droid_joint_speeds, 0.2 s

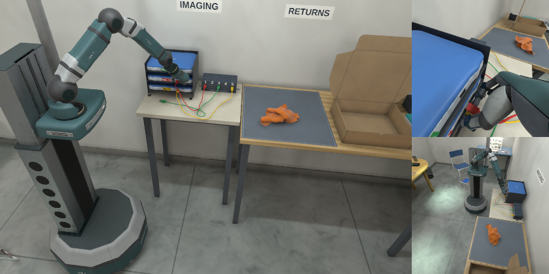R joints -51 44 95 9 61, 438 523 905, -30 47 -83, 95 6 -31, 21, tips 23 4 124, 21 41 116, 5 40 64. Torso joints 648. Base. Camera 739 -951 1740, -7 77 -64, 99 11 2

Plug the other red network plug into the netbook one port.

[0.00, 0.00, 0.01, 0.00, 0.00, 0.80, 0.004, 0.000, 0.005, -0.003, -0.003, -0.006, 0.000, 0.000, 0.000, 0.000, 0.000, 0.000, 0.00]
